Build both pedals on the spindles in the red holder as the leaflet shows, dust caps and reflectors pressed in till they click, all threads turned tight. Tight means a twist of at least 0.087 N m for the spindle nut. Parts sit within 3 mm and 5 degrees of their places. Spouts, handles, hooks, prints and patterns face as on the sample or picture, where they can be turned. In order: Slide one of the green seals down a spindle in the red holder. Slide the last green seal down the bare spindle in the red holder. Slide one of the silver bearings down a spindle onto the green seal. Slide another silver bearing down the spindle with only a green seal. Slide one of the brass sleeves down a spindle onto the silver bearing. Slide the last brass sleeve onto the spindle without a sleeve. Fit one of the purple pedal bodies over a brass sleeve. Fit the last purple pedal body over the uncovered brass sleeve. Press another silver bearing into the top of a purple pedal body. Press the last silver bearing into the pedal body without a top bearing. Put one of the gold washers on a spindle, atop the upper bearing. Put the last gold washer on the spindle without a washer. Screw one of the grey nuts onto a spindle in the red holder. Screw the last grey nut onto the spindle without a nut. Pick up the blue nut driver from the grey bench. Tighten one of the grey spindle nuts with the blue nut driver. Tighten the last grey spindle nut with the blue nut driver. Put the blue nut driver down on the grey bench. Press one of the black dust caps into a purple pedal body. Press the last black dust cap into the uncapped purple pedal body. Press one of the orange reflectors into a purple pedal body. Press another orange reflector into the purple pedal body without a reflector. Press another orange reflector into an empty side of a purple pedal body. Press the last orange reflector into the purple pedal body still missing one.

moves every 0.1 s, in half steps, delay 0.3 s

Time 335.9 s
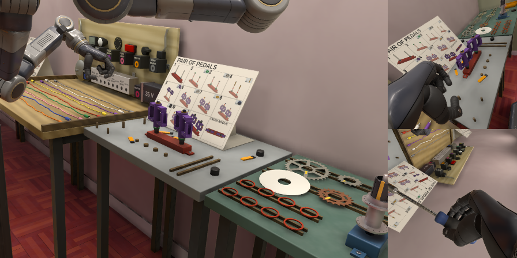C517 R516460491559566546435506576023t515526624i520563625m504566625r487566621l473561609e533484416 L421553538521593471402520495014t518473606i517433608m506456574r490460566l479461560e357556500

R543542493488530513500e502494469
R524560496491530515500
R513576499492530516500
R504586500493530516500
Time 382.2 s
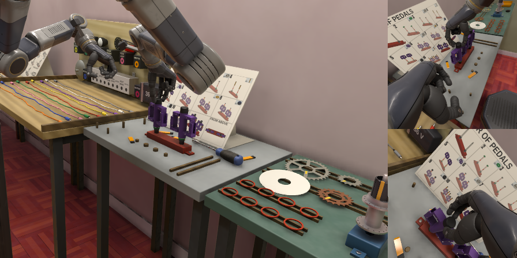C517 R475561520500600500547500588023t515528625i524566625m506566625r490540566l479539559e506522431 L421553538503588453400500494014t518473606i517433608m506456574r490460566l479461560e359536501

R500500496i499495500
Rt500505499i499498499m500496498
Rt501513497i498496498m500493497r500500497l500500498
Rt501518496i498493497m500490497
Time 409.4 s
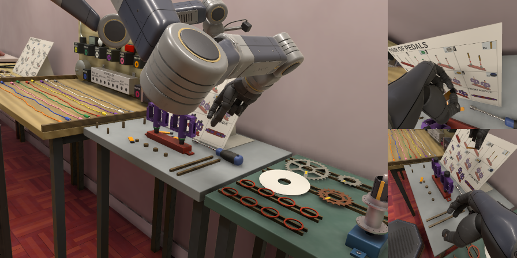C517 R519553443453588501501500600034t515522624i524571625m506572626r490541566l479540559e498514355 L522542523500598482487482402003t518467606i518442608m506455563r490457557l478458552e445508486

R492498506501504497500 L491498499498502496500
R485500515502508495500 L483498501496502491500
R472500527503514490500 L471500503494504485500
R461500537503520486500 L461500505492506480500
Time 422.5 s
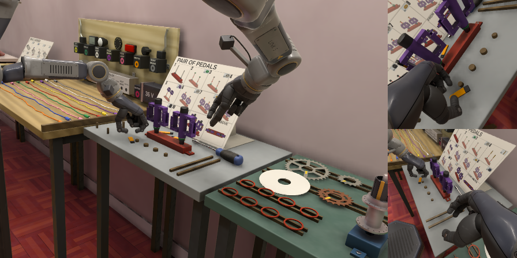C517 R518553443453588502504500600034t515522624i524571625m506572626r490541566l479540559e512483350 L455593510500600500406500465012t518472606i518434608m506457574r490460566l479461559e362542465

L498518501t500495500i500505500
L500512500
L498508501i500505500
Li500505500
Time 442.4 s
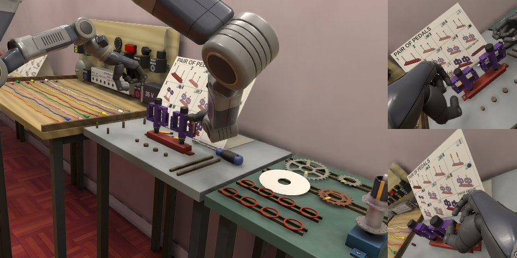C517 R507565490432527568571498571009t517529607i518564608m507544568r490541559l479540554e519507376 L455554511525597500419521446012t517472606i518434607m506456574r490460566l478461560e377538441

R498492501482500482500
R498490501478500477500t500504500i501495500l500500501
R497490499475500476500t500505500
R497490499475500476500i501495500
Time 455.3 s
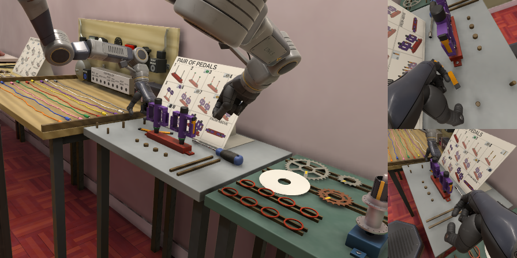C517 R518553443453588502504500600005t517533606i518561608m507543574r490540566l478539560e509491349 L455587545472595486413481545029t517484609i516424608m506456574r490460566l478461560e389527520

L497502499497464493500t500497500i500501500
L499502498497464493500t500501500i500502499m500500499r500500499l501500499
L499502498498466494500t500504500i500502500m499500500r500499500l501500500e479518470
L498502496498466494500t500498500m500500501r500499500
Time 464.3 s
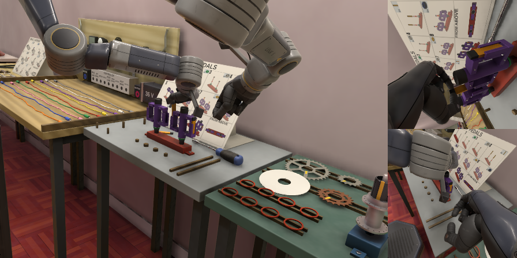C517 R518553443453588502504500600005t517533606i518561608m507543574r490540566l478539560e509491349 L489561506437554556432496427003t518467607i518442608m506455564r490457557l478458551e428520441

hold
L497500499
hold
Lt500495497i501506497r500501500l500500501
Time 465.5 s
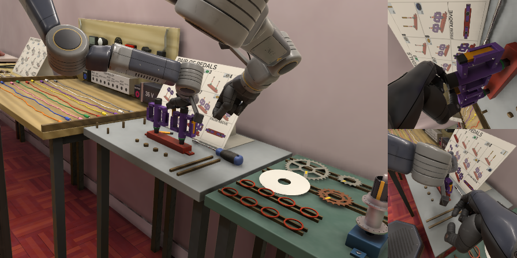C517 R518553443453588502504500600005t517533606i518561608m507543574r490540566l478539560e509491349 L490565506437554556432496427003t518467607i518442609m506455564r490457556l478459552e428520442

Lt500505501i499495500
Lt500503500i499494500m500500501l500500501
Lt499500499i499496499m500501505r500502504
Li500498499m500502507r500501504l501503503
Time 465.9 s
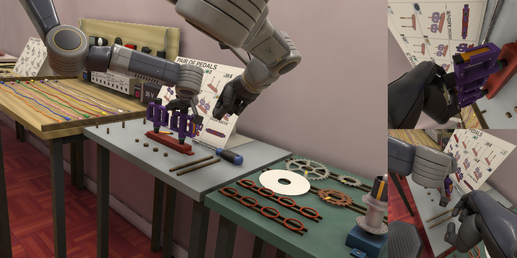C517 R518553443453588502504500600005t517533606i518561608m507543574r490540566l478539560e509491350 L489565506437554556432496427007t518470607i518440609m506455564r490458557l478459552e428520442

L497496499496500495500m500501508r500500504l501501503
L498494501492500490500i500501500r500500504
L496494502485500485500m500500503r500500503l500500502
L496492500480500478500t500498500i500502500m500500502r500501504l500501504
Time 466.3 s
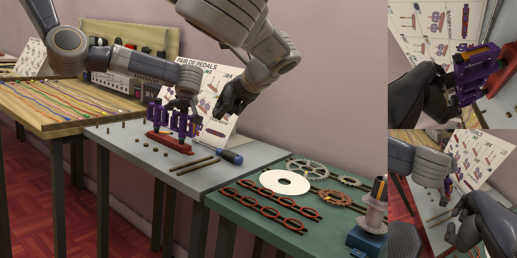C517 R518553443453588502504500600005t517533606i518561608m507543574r490540566l478539560e509491349 L489565506437554556432496427010t518471606i518435608m506456569r490459561l478460554e428520442

L496490500479500474500t500495500i500505500
L496490502476500473500i501505500
L496494502477500475500i501505500
L496496502477500475500t500498500i501505500
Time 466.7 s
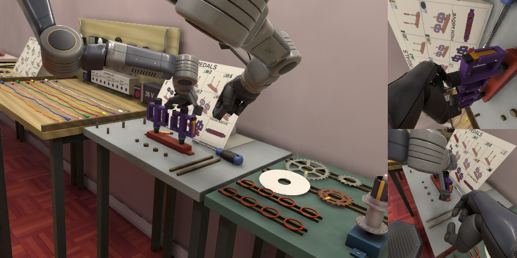C517 R518553443453588502504500600005t517533606i518561608m507543574r490540566l478539560e509491349 L490564506446569548431496428008t517470606i518436608m506457574r490459565l478461558e424521438

L494496502479500474500i500505500
L494496502479500474500t500498500i500505500
L494498500477500475500t500497500i500505500
L494498502477500475500t500497500
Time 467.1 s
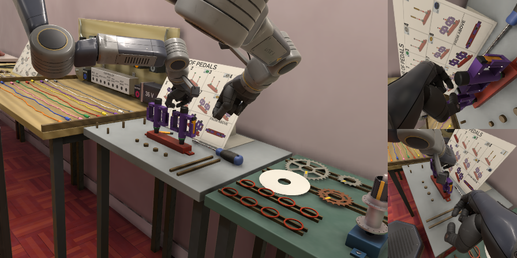C517 R518553443453588502504500600005t517533606i518561608m507543574r490540566l478539560e509491350 L490564506461585534430497428001t517465606i519443608m506456574r490459566l478461559e421521434

L496498502477500475500t500497500e494502496
L496498502476498473500t500496500
L494498502477498475500t500496500
L494498502479500474500t500495499
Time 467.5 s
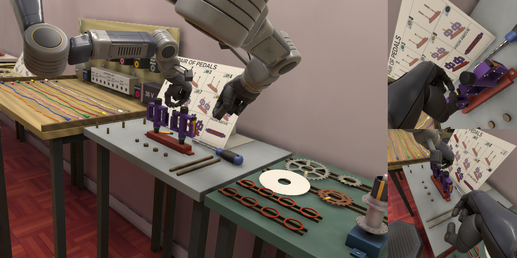C517 R518553443453588502504500600005t517533606i518561608m507543574r490540566l478539560e509491350 L490564506478596519430498429000t517462607i519448608m506456574r490459566l478461559e419520432

L494500502479500474500t501498498i501504498m500500499r500500499
L494502502479500474500m500500497r500500497l501499498
L496506502484500481500
L496512502489500489500t500498499m500500497r500500497l501500497
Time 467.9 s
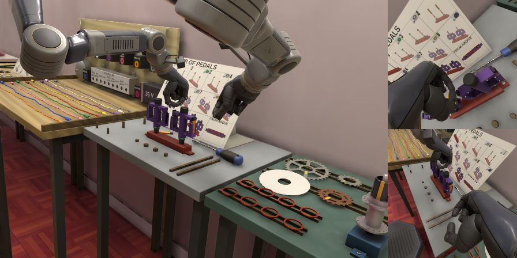C517 R518553443453588502504500600005t517533606i518561608m507543574r490540566l478539560e509491349 L490564505497600502430499429000t517459607i519447609m506456574r490459566l478461559e418521432

L496518502493500494500m500500497r500500497l500500498
L497520499l500500498
L497516499r500499498
L495520498t501491495i501508495r500499500
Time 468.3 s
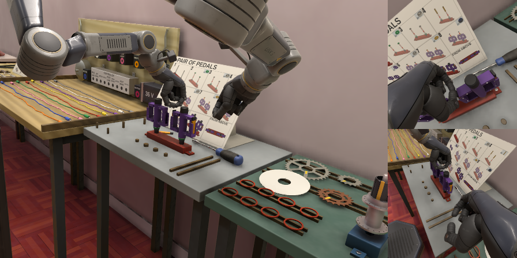C517 R518553443453588502504500600005t517533606i518561608m507543574r490540566l478539560e509491349 L491566505510599491430500428000t518460606i520449608m507456571r490459563l479460557e417523433

L497526497t502484490i503515490m500500499r500499499
L497530499t503478485i504519485m500500497r499499498l500499498
L497532499
L497536499t504479487i504519487m500500497r500499497l500499498
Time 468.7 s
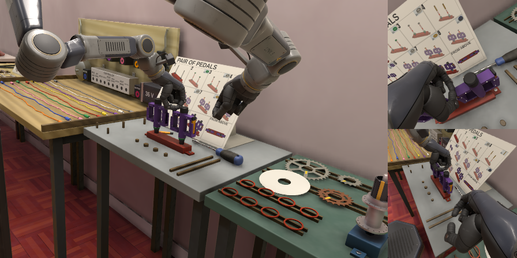C517 R518553443453588502504500600005t517533606i518561608m507543574r490540566l478539560e509491350 L491568506511599491430501428000t518460605i520450606m507456569r490459561l479460555e416524434

Lm500500497l500499498
Lm500499498r500499497l500499498
Lm500499498
hold
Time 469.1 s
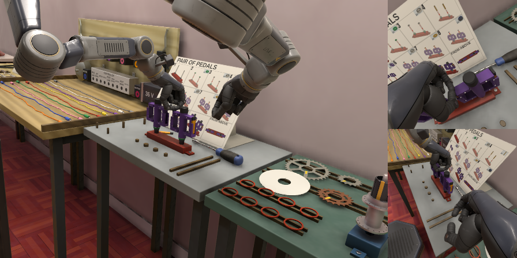C517 R518553442453588502504500600005t517533606i518561608m507543574r490540566l478539560e509491350 L491568505512599491430502428000t517460604i520450606m507456565r490458558l478459553e416524434

hold
L497530499
L497520499
L497502499t503483491i503514491m500500501r500500501l501501501
L497482499t501495497i500502497m500501506r500500504l501502503
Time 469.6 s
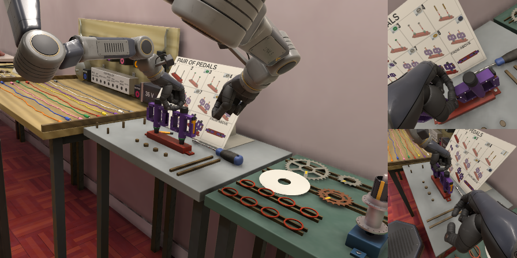C517 R518553442453588502504500600005t517533606i518561608m507543574r490540566l478539560e509491350 L491568505512599491430502428000t517460604i520450606m507455563r490457556l478458551e416524434

L497468499t501506502i499491501m500502508r500501506l500501505
L496462500t501509502i499489501m500501506r500502508l501502507
L495472498l500501505
Lt500505500i499495501m500500502r500502503l501501503
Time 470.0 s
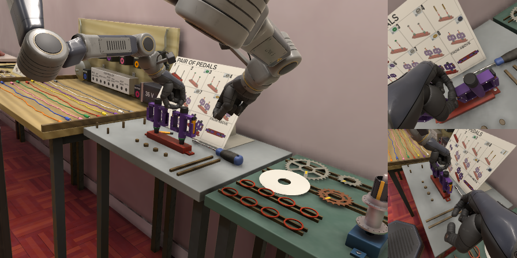C517 R519553443453588502504500600005t517533606i518561608m507543574r490540566l478539560e509491350 L491565505510599490430500429000t517459605i519448606m507457568r490458560l478460554e418522433

Lm500500504r500500502l500500501
Lr500500501
Lt500502500i500498500
L492498501503500497500t499510500i499490499
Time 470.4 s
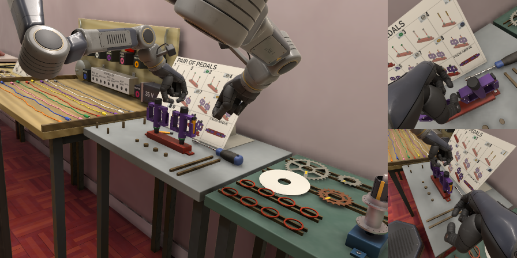C517 R518553443453588502504500600005t517533606i518561608m507543574r490540566l478539560e509491349 L491561505510599490430500429005t518468607i518439608m507457572r490460565l479461559e419521432

L485496500504502494500t499507501i499495500
L473492498505504487500t499508501i499492500
L464488497510506481500t498512503i498488504
L471488499509504485500t497515511i498480515e434540512
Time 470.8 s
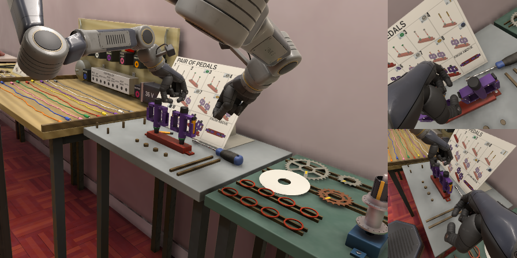C517 R518553443453588502504500600005t517533606i518561608m507543574r490540566l478539560e509491349 L490561505512599492430503429016t517475607i517432607m507457574r490460566l478461559e416522432

L487494501504502494500t498515513e453540532
Le467536540
Le471532540
L497500499499500498500t500502502i500500502e468530539
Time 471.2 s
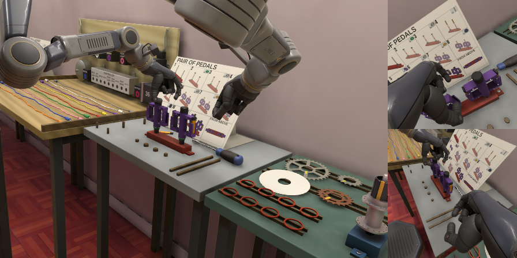C517 R518553443453588502504500600005t517533606i518561608m507543574r490540566l478539560e509491349 L485559505521598497428513431040t515490617i515413621m507457574r490460566l478461559e404530434

L481496497503502490500t500502504i500499503e447526528
L463490494508506482500t501503503e422520515
L458482498512508478500
L458480502514508475500
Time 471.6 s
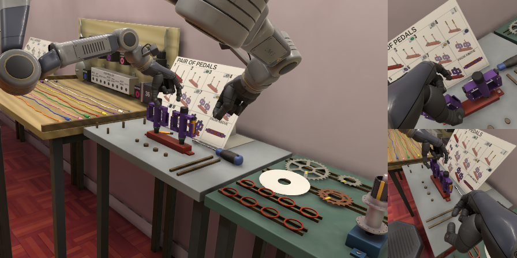C517 R518553443453588502504500600005t517533606i518561608m507543574r490540566l478539560e509491350 L484559505524597497428516432046t514495622i515410624m507457574r490460566l478461559e395537442

L457486505515510472500
L456494514515510472500
L457496526515510472500
L459500538514512477500
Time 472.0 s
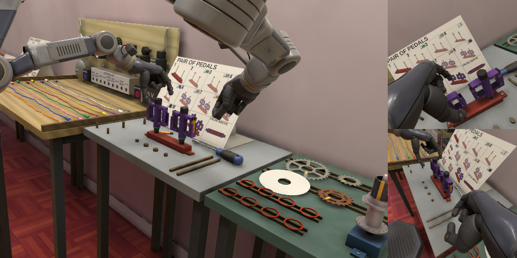C517 R518553443453588502504500600005t517533606i518561608m507543574r490540566l478539560e509491349 L476555506543590504429536439048t515497624i515410626m507457574r490460566l478461559e378537440

L462502546515514483500
L468502550512518493500
L472500548512524502500
L477502544511528511500
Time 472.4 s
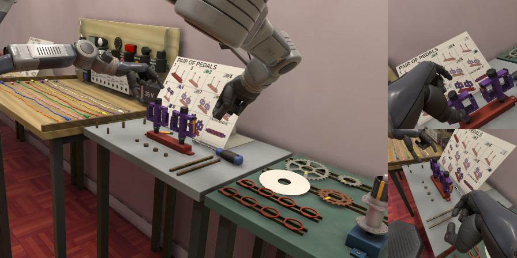C517 R518553443453588502504500600005t517533606i518561608m507543574r490540566l478539560e509491350 L469554513558581509432554451048t515497624i515410626m507457574r490460566l478461559e366537443

L480506541509528516500
L488516535504524520500
L499526529499520524500
L507536523494516528500
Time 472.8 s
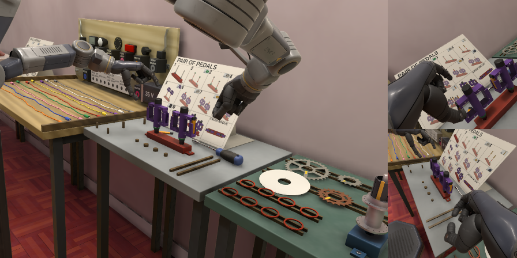C517 R518553443453588502504500600005t517533606i518561608m507543574r490540566l478539560e509491350 L464555523554584504421553470048t515497624i515410626m507457574r490460566l478461559e371542454

L515542520489512531500
L518544518488508533500
L518544518488508533500
L518546518487508531500
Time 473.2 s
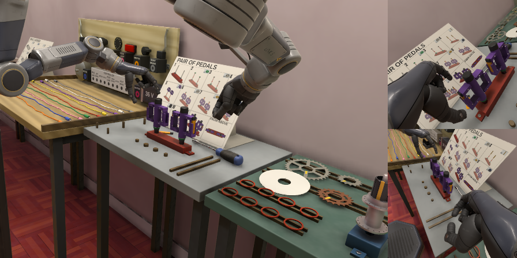C517 R518553443453588502504500600005t517533606i518561608m507543574r490540566l478539560e509491349 L465563528536593495408535479048t515497624i515410626m507457574r490460566l478461559e379544468

L519546520485508532500
L518546518486508534500
L518544518488508533500
L518542517490506528500
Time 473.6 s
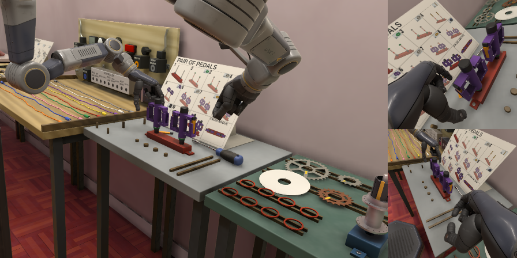C517 R518553443453588502504500600005t517533606i518561608m507543574r490540566l478539560e509491349 L469574532511598483402508483048t515497624i515410626m507457574r490460566l478461559e388544483

L514536514490506523500
L508524510494504517500
L504514505496502512500
L501506502
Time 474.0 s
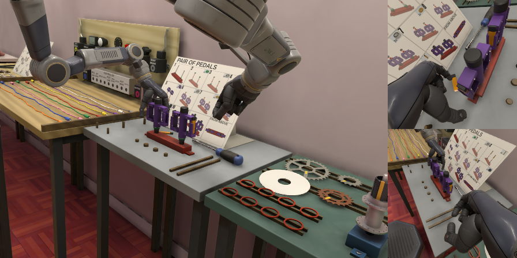C517 R518553443453588502504500600005t517533606i518561608m507543574r490540566l478539560e509491349 L472583535488596474402485489048t515497624i515410626m507457574r490460566l478461559e397539496

hold
hold
L497508499
L497516499
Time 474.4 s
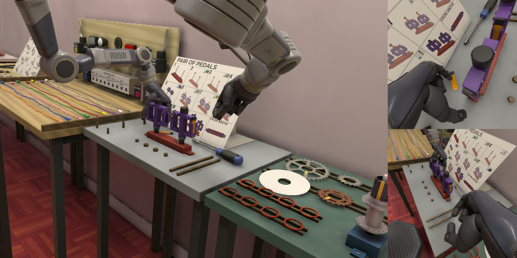C517 R518553443453588502504500600005t517533606i518561608m507543574r490540566l478539560e509491349 L473585536482594472403479490048t515497624i515410626m507457574r490460566l478461559e400537498

L495522498
L496522500
L496518500
L497510499
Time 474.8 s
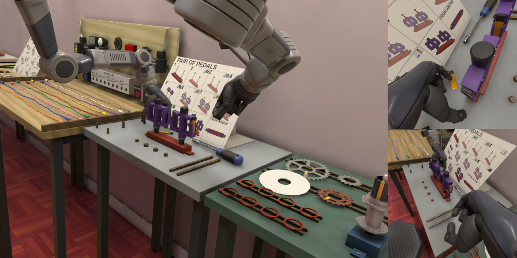C517 R518553443453588502504500600005t517533606i518561608m507543574r490540566l478539560e509491349 L472588536483594472403479490048t515497624i515410626m507457574r490460566l478461559e399538498

hold
L496504500
L490504502i500498499
L482504503
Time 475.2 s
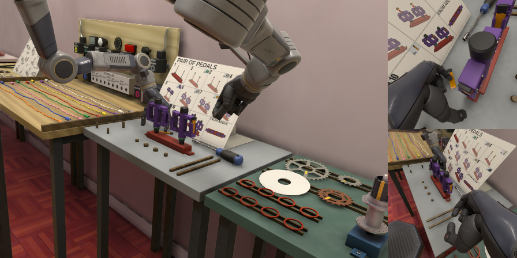C517 R518553443453588502504500600005t517533606i518561608m507543574r490540566l478539560e509491349 L472591536483595472403480490048t515497624i515411626m507457574r490460566l478461559e399538498

L474504504
L467502505
L464502506
L462502507i499501501
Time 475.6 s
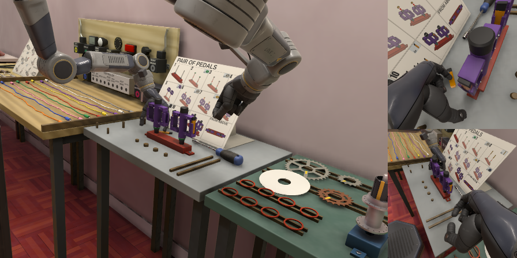C517 R518553443453588502504500600005t517533606i518561608m507543574r490540566l478539560e509491349 L470591537484595472403480490049t515497624i515408625m507457574r490460566l478461559e398538497

L464502508i499502501
L464502508
L464504506i500503500
L464504506i500503500
